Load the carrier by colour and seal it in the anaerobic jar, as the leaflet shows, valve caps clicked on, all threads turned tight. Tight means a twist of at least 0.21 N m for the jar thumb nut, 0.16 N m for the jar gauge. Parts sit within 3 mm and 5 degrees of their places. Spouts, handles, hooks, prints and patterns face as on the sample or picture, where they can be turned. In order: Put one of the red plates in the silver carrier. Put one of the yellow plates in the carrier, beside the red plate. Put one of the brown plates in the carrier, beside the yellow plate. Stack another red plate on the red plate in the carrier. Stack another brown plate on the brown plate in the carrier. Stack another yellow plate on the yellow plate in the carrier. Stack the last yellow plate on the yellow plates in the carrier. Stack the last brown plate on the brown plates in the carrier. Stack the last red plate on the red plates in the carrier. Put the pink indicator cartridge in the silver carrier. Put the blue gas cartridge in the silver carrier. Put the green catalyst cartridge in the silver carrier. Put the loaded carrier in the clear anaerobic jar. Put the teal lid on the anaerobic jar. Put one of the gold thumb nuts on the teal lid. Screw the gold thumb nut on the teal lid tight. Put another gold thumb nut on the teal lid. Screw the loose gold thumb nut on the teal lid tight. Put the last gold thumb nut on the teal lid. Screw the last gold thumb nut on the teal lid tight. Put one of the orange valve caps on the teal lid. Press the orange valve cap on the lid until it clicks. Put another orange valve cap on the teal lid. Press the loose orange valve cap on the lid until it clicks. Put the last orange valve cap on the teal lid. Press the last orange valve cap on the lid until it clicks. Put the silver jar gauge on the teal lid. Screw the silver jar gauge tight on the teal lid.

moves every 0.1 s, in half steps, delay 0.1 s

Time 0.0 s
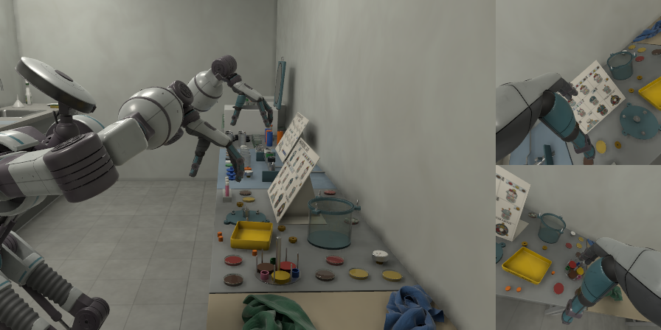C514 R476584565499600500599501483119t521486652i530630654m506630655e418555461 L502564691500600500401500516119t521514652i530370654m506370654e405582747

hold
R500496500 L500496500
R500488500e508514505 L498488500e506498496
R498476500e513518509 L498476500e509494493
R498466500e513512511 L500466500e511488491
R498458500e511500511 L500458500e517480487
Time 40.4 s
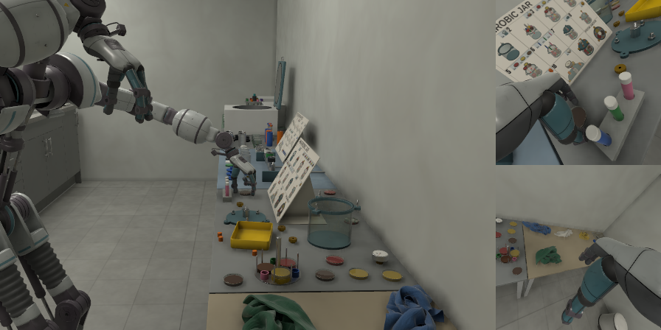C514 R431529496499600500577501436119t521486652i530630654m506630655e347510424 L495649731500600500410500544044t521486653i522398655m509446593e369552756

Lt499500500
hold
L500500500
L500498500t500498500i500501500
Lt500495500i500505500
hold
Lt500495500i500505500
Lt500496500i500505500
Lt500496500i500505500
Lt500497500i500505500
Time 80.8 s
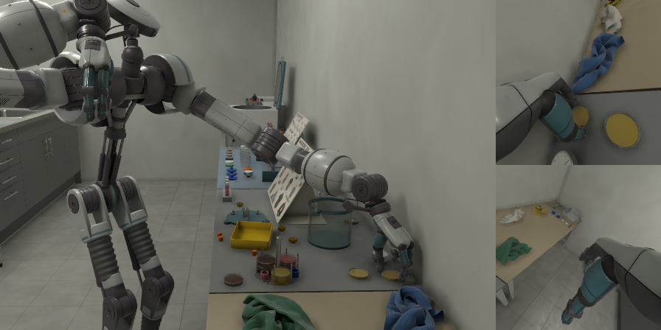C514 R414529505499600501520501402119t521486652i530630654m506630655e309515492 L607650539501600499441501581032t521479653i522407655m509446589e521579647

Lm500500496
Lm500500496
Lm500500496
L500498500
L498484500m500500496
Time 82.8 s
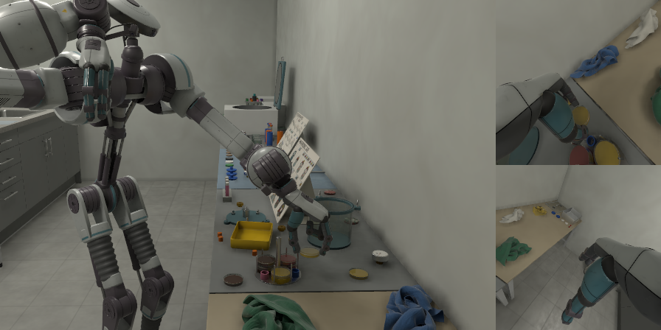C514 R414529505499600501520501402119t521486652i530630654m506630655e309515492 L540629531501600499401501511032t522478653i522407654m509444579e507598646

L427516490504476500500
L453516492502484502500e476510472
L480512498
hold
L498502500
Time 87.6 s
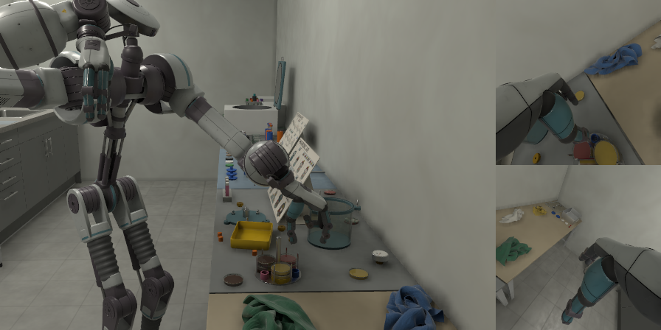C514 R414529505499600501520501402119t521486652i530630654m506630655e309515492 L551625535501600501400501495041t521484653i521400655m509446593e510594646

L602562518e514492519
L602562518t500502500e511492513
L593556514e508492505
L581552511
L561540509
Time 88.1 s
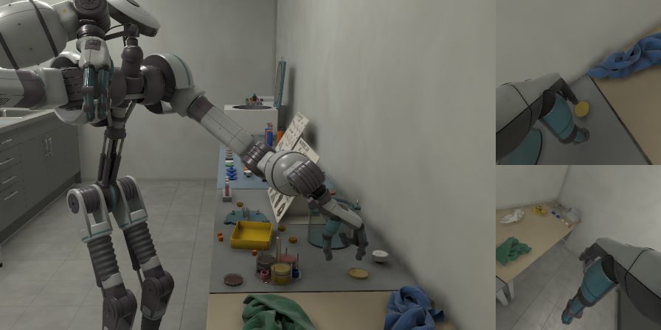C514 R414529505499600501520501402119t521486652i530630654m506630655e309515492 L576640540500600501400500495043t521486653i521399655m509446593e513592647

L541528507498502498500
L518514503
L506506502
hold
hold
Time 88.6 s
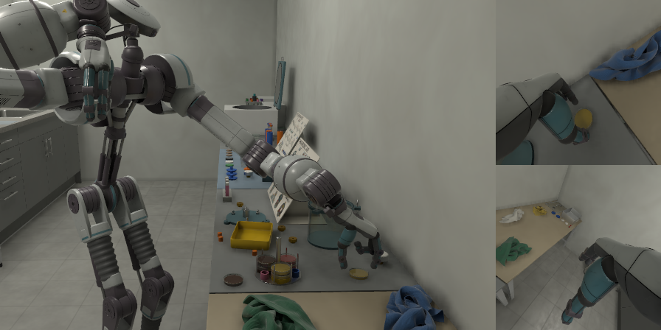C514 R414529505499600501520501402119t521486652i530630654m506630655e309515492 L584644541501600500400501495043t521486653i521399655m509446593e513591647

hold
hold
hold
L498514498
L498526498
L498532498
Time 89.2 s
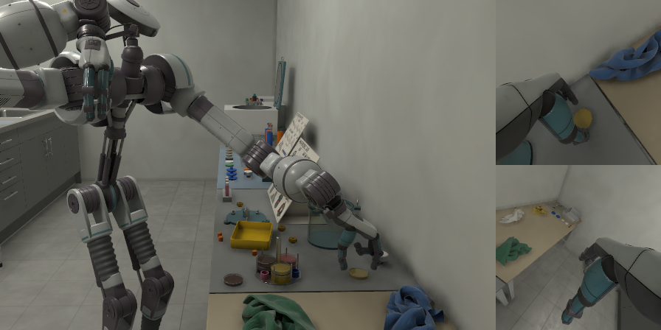C514 R414529505499600501520501402119t521486652i530630654m506630655e309515492 L583646540501600500400501495043t521486653i521399655m509446593e513592647

L502522500
L502512500
hold
hold
hold
hold
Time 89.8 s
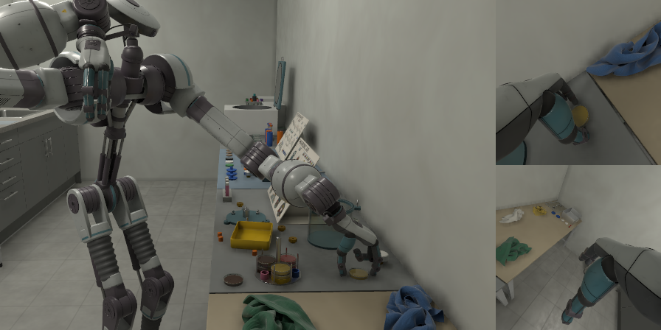C514 R414529505499600501520501402119t521486652i530630654m506630655e309515492 L583650540501600500400501495044t521486653i521399655m509446593e511593646

L500500500t500498500
L500498500t500495500i500504500
hold
Lt500495500i500504500
Lt500496500i500505500
Lt500496500i500506500
Lt500496500i500506500
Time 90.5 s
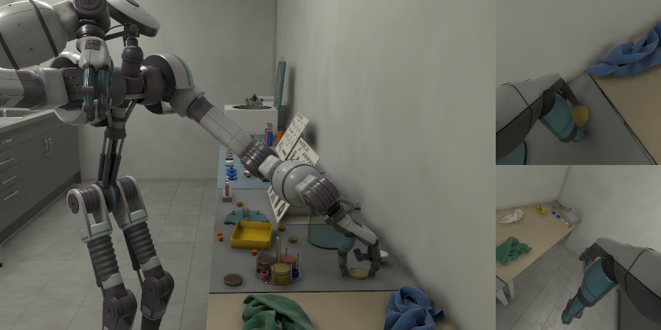C514 R414529505499600501520501402119t521486652i530630654m506630655e309515492 L583650540501600500400501495034t521480653i521404655m509446593e512593646

Lt500499499i500503499
Lt501495499i501506499m500500498
Lt501491499i501510498m500501496
Lt501489499i501511499
Lt500489499m500500496
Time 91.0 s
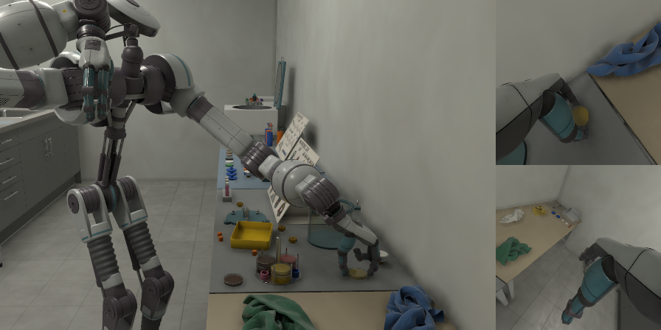C514 R414529505499600501520501402119t521486652i530630654m506630655e309515492 L584650540501600500400501495032t521479653i522408655m509446590e512593646

Lt500489499i501511499m500500496
Lm500500496
Lm500500496
L498498500
L492486499m500500496
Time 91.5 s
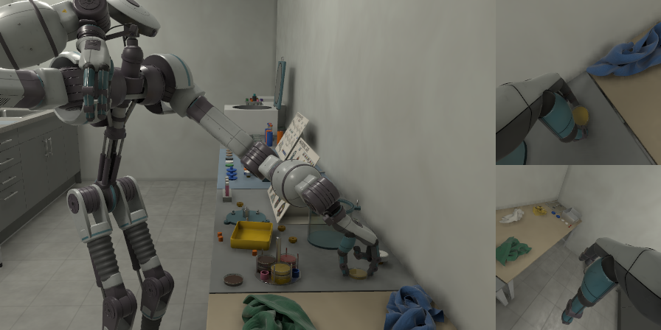C514 R414529505499600501520501402119t521486652i530630654m506630655e309515492 L583650540501600500400501495032t521479653i522408655m509446584e512593646

L482472497
L457462491
L429460486m500499498e496506504
L406458480e492510501
L396456478e489510493
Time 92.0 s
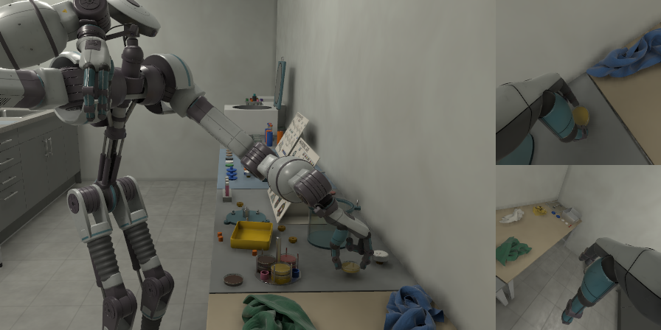C514 R414529505499600501520501402119t521486652i530630654m506630655e309515492 L573642538501600500400501495032t521479653i522408655m509446580e511594648

L392456477m500499499e485512487
L392454477e482510479
L390456477502498502500e480510474
L390466479e478512472
L396484478e474516472
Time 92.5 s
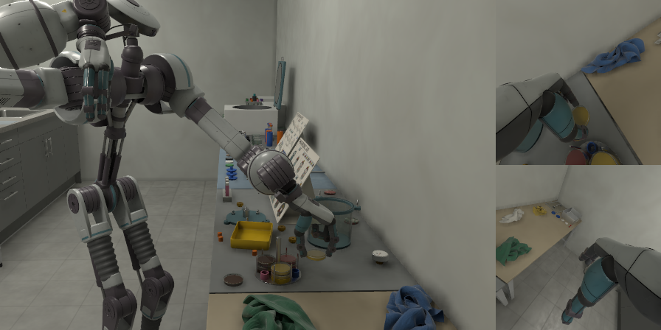C514 R414529505499600501520501402119t521486652i530630654m506630655e309515492 L545630533502600499400502495032t521479653i522408655m509445579e506598644

L408502479e472518474
L430512484
L455514492
L480508496
hold
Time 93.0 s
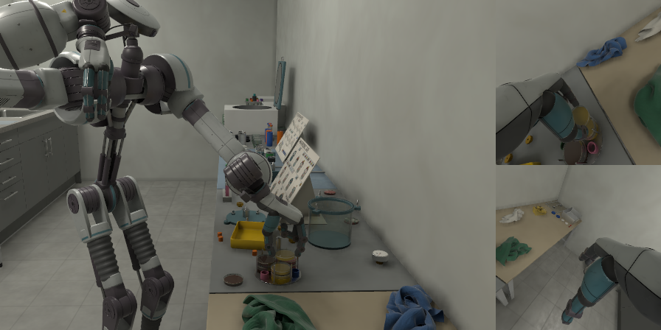C514 R414529505499600501520501402119t521486652i530630654m506630655e309515492 L527631529501600500400501495032t521479653i522408655m509445579e501602640

hold
hold
hold
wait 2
L499504508t501491499i501510498
L497512514t501492499i501509498
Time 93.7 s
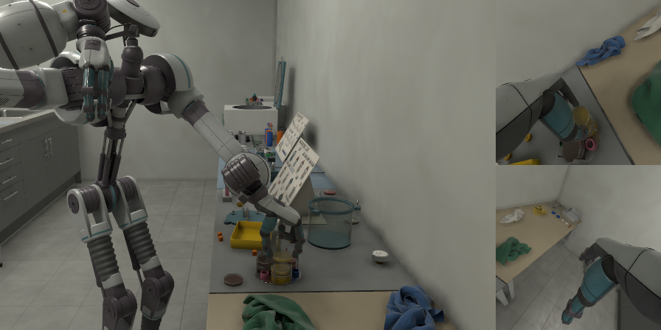C514 R414529505499600501520501402119t521486652i530630654m506630655e309515492 L527631529501600500400501495032t521479653i522408655m509445579e501602640

L497524514i501508499
L499532508t501493499i501507499
L500530504
L500522500i501507499
L500512500
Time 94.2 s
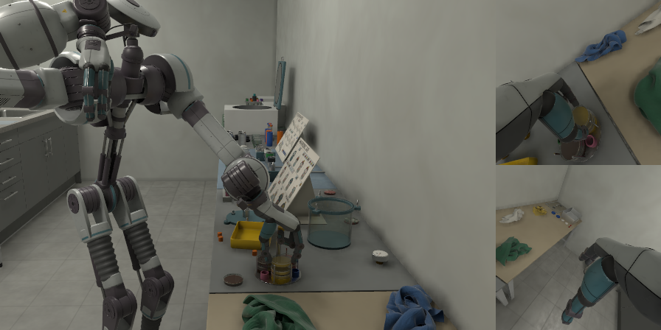C514 R414529505499600501520501402119t521486652i530630654m506630655e309515492 L527638532501600500400501495033t522479653i522408655m509445579e500605643

Lt500493499m500500501
Li501506499
hold
Lt500495500i500505500
Lt500499500i500502500
Lt500501500i500501500
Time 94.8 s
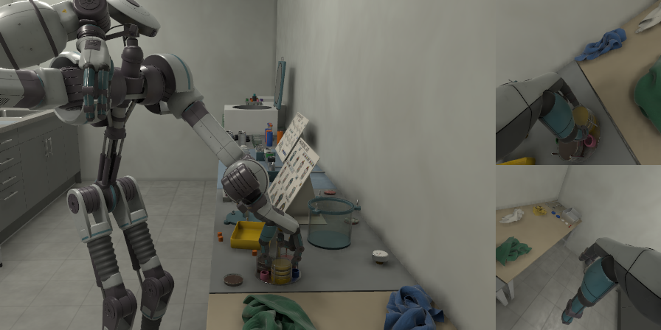C514 R414529505499600501520501402119t521486652i530630654m506630655e309515492 L527639532501600500400501495033t521479653i522407655m509445580e500605643

Li500499500
Lt500501500
Lt500501500i500499500
Lt500503500i500497500
Lt500503500
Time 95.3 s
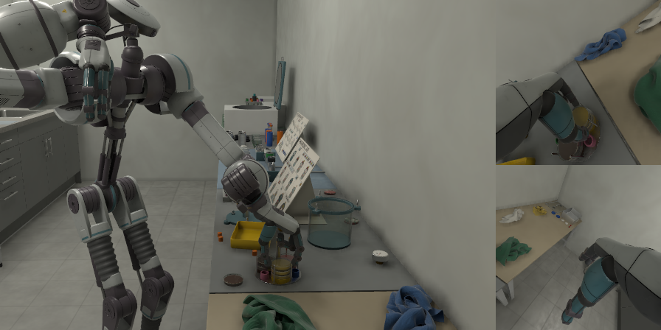C514 R414529505499600501520501402119t521486652i530630654m506630655e309515492 L527639532501600500400501495036t521482653i521406655m509445580e500605643

Lt500502500i500496500m500501504
Lt501500500m500500507
Lt500499500m500500507
Lm500500507
Lm500501506
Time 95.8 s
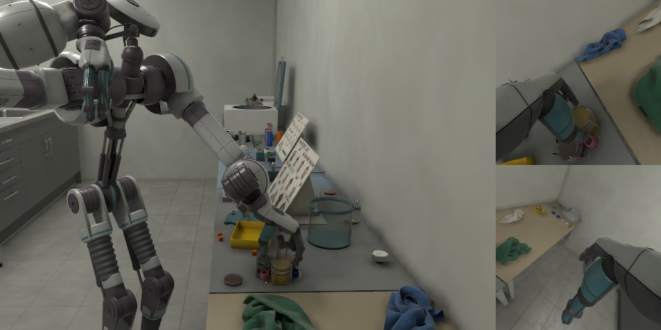C514 R414529505499600501520501402119t521486652i530630654m506630655e309515492 L527639532501600500400501495040t522483653i521401655m509445587e500605643

Lm500501505
Lm500500503
L500498500
L500486500
L496470498500504500500
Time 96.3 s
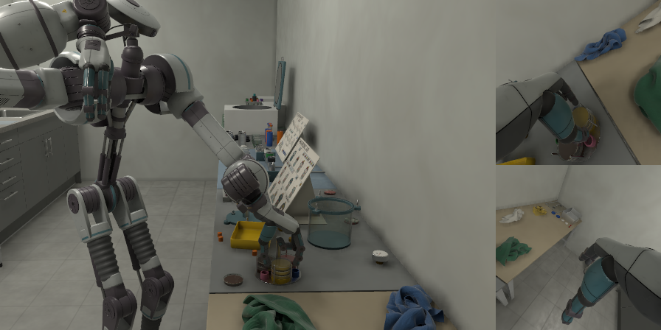C514 R414529505499600501520501402119t521486652i530630654m506630655e309515492 L527638532501600500400501495039t521483653i521401655m509446593e500605643

L484460497500514500500e517486507
L472458498500526500500t500501500i500499500e521486514
L466466499500532500500e520490522
L462478497500536500500e516496523
L461490495500536502500e514498525
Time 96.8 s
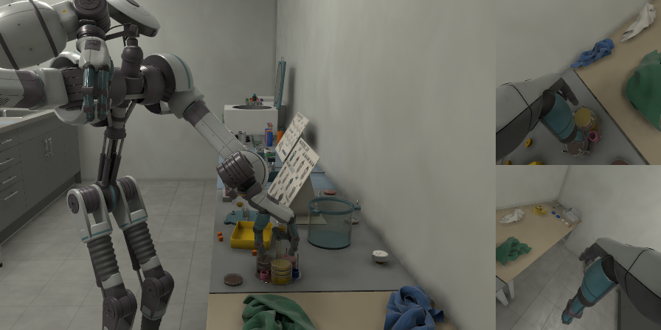C514 R414529505499600501520501402119t521486652i530630654m506630655e309515492 L521629531501600500401501513040t521483653i521401655m509446593e504602646

L461498495500536502500t500501500i500499500
L461500495500536502500
L460504497500538500500t500501500
L462510497498536500500i500499500
L461516495498536502500t500501500
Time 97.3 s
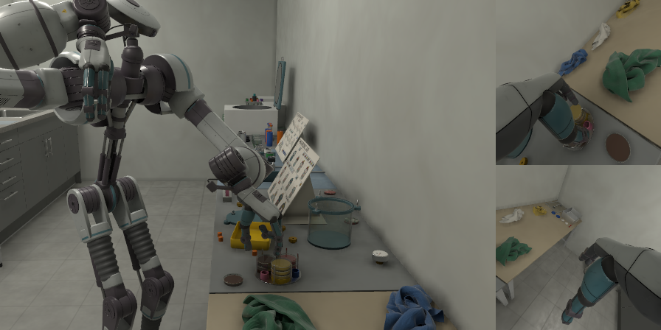C514 R414529505499600501520501402119t521486652i530630654m506630655e309515492 L511629530502600500411501545041t521484653i521400655m509446593e506603653

L462526497500536502500e508500527
L464530497500536500500t500501500i500499500
L461536495500536500500
L461538495498538502500t500501500i500499500
L462538497498538502500
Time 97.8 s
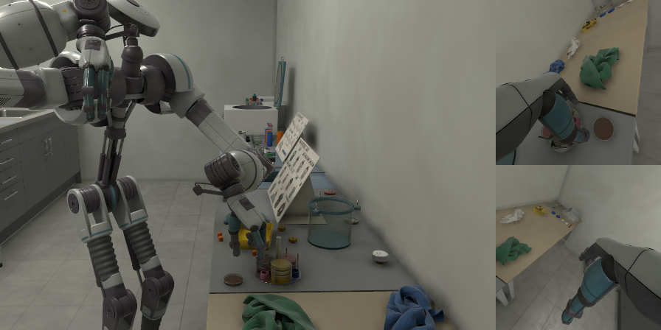C514 R414529505499600501520501402119t521486652i530630654m506630655e309515492 L500636529502600500430501571043t521485653i521399655m509446593e508603659

L464536497498536502500
L468532497500530502500
L474526496500524502500
L486514497
hold
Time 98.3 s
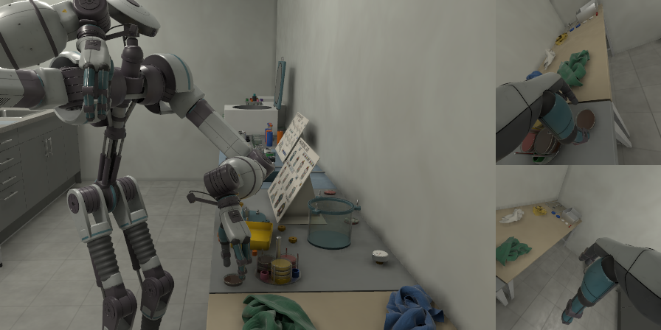C514 R414529505499600501520501402119t521486652i530630654m506630655e309515492 L493644528501600500450501587043t521486653i521398655m509446593e508604662

L500500500500500500500
hold
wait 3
L500512502e502500506
L500526504e501504508
L500532504
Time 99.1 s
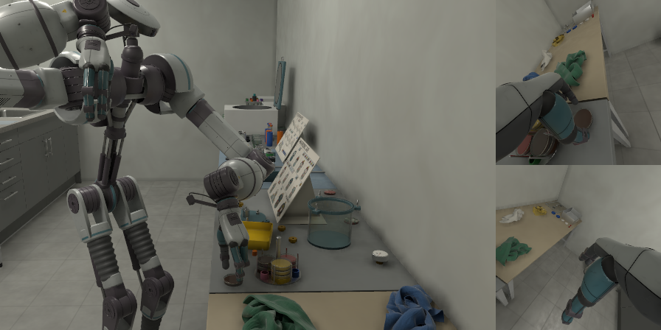C514 R414529505499600501520501402119t521486652i530630654m506630655e309515492 L492646528500600500452501587043t521486653i521398655m509446593e508604662

L500524500
L500512498
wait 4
L500500500
L500498500t500498500i500502500
Lt500495500i500505500
hold
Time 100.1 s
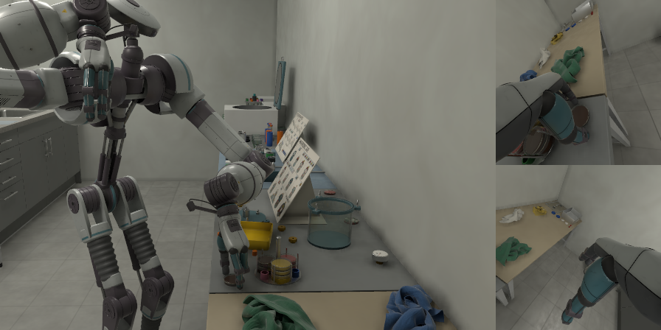C514 R414529505499600501520501402119t521486652i530630654m506630655e309515492 L492650528500600500452500587042t521485653i521399655m509446593e507606663

Lt500495500i500505500
Lt500496500i500505500
Lt500496500i500506500
Lt500501500i500501500
Lt501497499i501504499m500500499
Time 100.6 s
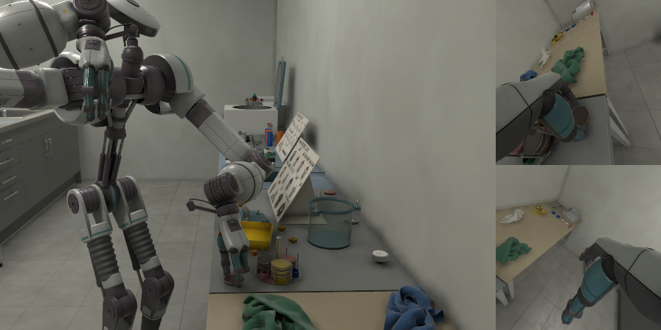C514 R414529505499600501520501402119t521486652i530630654m506630655e309515492 L492650528500600500452501587034t521480653i521406655m509446593e507606663

Lt501492499i501508499m500501496
Lt501489499i501510499
Li501509499m500500496
Lt500489499i501511499m500500496
Lt500489499m500500496
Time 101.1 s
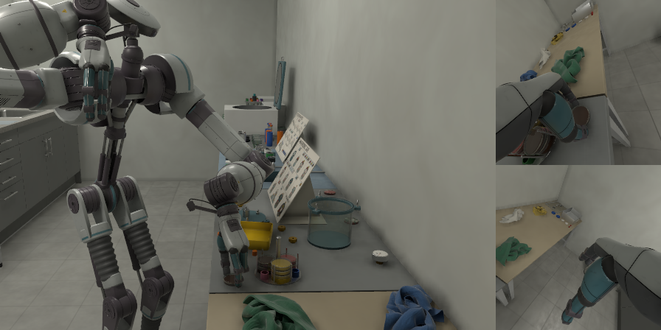C514 R414529505499600501520501402119t521486652i530630654m506630655e309515492 L492650528500600500452501587032t522479653i522407655m509446587e507606663

Lm500500496
Lm500500496
L500498500500502500500
L502486502m500500496
L506468505500506500500
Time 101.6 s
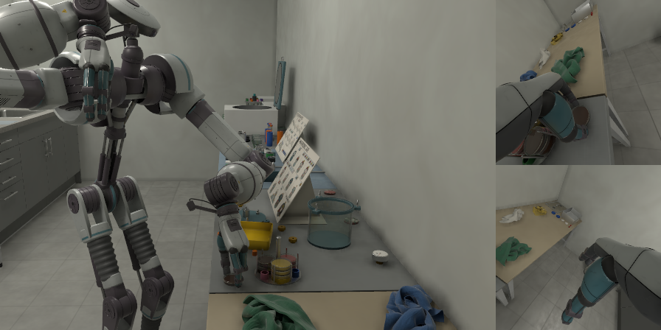C514 R414529505499600501520501402119t521486652i530630654m506630655e309515492 L492649528500600500452501588032t521479653i521407655m509446582e508605663

L515446513500514500500
L526430522500524500500m500498498
L532424527500532500500e553442536
L534428529500536502500e553436538
L537446531500536502500
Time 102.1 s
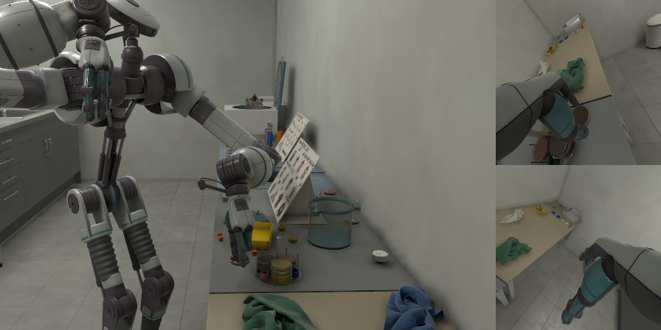C514 R414529505499600501520501402119t521486652i530630654m506630655e309515492 L498632534501600499472501596033t521479653i521407655m509444578e518594670

L537466531500536502500
L537484531500538502500
L539494531500538500500
L539506533500538500500
L537514531502536502500
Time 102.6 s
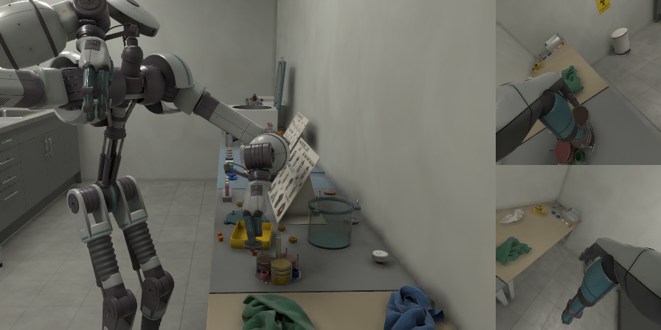C514 R414529505499600501520501402119t521486652i530630654m506630655e309515492 L506628541501600499502501600033t521479653i521407655m509444578e524586678

L532516525500530502500
L526516520500524502500
L515514513
L504504504500504500500
hold
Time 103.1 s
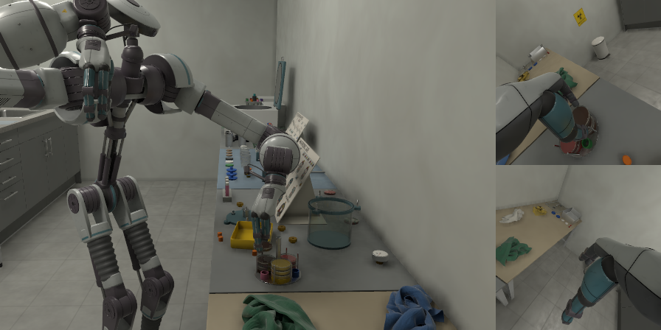C514 R414529505499600501520501402119t521486652i530630654m506630655e309515492 L513631546500600499522501598033t521479653i521407655m509444578e526582684

hold
L500500500
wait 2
L508506495t500491499i501510498
L513512493i501509499
L513524493t500492499i501508499
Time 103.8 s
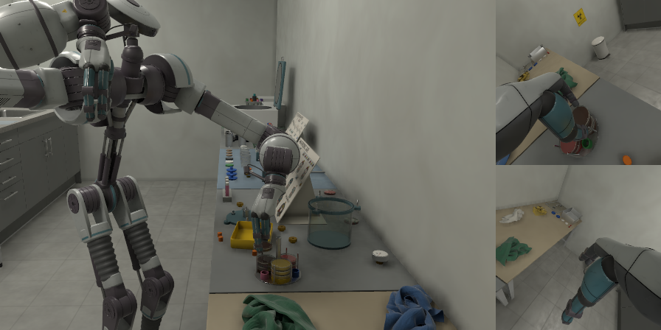C514 R414529505499600501520501402119t521486652i530630654m506630655e309515492 L513632546500600499522501598033t521479653i522407655m509444578e526583683

L510530495t501493499i501507499
L504530498
L502522500m500500501
L500514502t500493499
Li501506499
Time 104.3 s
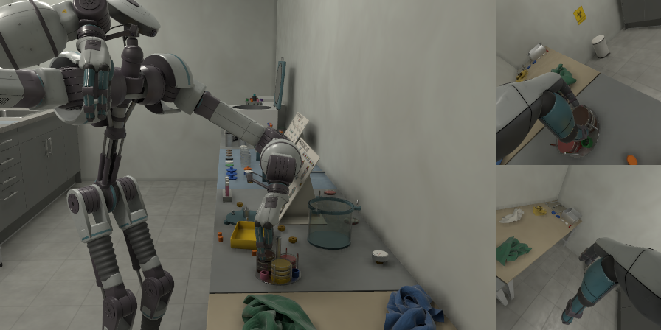C514 R414529505499600501520501402119t521486652i530630654m506630655e309515492 L515638545500600499522501598033t522479653i522407655m509444579e525585682

L500500500
hold
Lt500495500i500505500
Lt500498500i500502500
Lt500501500i500499500
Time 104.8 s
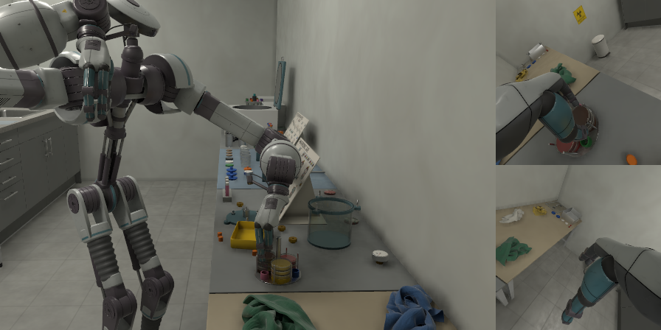C514 R414529505499600501520501402119t521486652i530630654m506630655e309515492 L515639545500600499522501598035t521480653i522405655m509444579e525585682

hold
Lt500501500
Lt500501500i500499500
Lt500503500i500497500
Lt500504500i500497500
Lt500502500i500497500m500501503
Lm500501507
Lm500500507
Lt500499500m500500508
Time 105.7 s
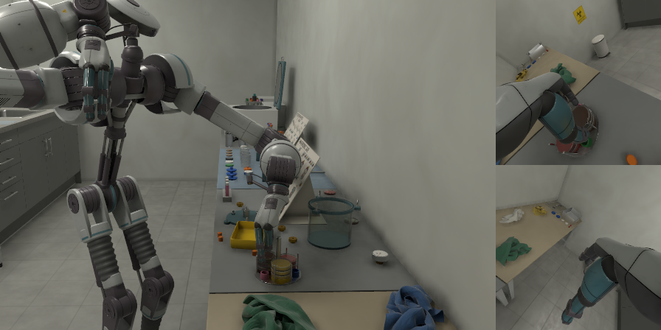C514 R414529505499600501520501402119t521486652i530630654m506630655e309515492 L515639545500600499522501598040t521484653i522402655m509445584e525585682

Lm500500506
Lm500501505
hold
L500498500m500500502
L500484502e508486499
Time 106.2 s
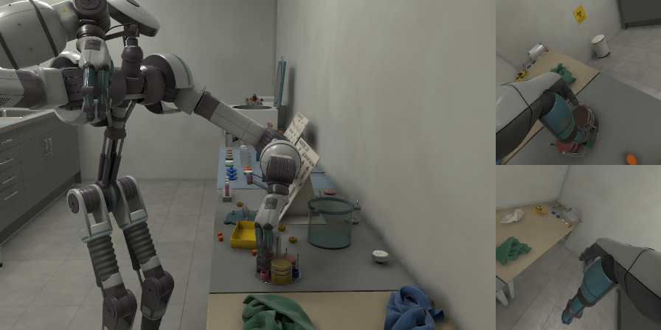C514 R414529505499600501520501402119t521486652i530630654m506630655e309515492 L515639545500600499522501598039t521483653i522402655m509446592e525585682

L502466506
L507440517500498500500
L513426531
L520414551500496500500
L528418568502494502500
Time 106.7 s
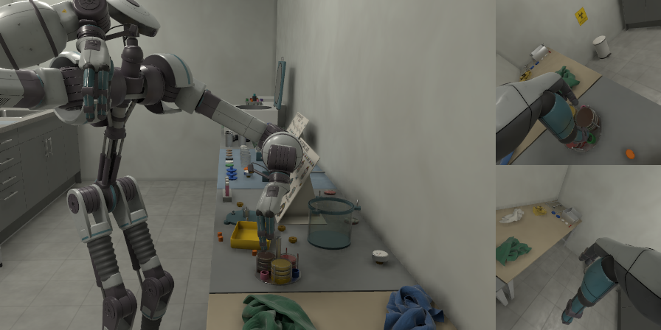C514 R414529505499600501520501402119t521486652i530630654m506630655e309515492 L517628548500600499521501598039t521483653i522401655m509445593e527580686

L535428581500492502500
L540444593500492502500e509458592
L542456599502490500500e502458600
L542460601502490500500t500501500i500499500e496458599
L542460601500492502500e490460599
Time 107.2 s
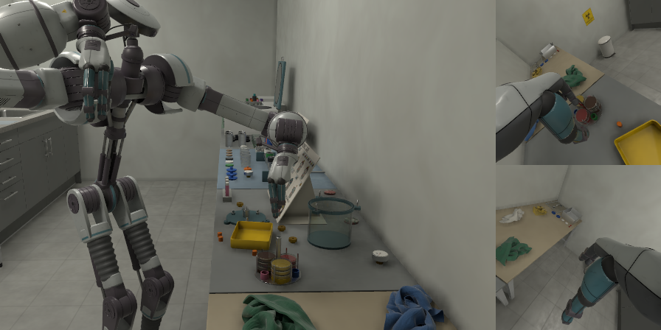C514 R414529505499600501520501402119t521486652i530630654m506630655e309515492 L526610572501600499513501599039t521483653i522401655m509445593e530567712

L543464603500492502500e486460599
L542462601502490502500e482456596
L542460601502490500500e478452594
L542460601502492500500e473450592
L543462603502492502500e469450591
